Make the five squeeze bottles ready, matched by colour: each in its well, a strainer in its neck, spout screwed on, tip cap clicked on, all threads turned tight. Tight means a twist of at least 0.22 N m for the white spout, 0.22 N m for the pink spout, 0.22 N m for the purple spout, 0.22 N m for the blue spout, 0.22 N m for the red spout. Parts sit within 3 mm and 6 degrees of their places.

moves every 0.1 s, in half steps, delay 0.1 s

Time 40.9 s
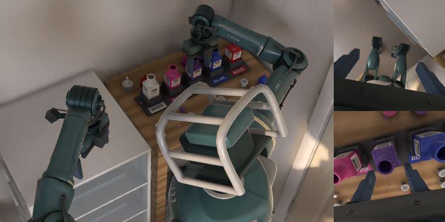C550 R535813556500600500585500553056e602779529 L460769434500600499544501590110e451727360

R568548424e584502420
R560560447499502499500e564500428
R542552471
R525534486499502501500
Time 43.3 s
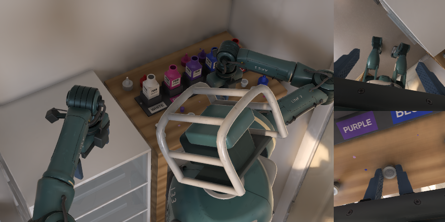C550 R553831539500600501587500550025e623781509 L460769434500600500544501590110e451727360

R499462501
R497432503
R499410510499502501500e489472514 Le499500501
R498400531499504499500e479446524
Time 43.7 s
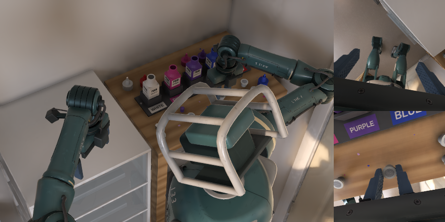C550 R553823539500600501587500550025e622780510 L460769434500600500544501590110e451727360

R492402557499506499500e472436531
R487424585500506500500e459438539
R486448606500506500500e450444543
R486476615e445468547
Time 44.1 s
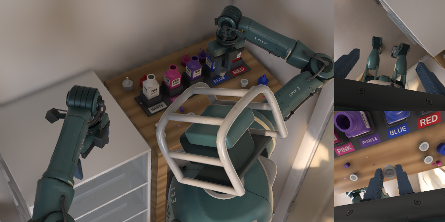C550 R552803550500600500588500547025e616768517 L460769434500600499544501590110e451727360

R487494608503504500500e448496547
R491502581503504500500e459502536
R495502551e472502523
R497502525
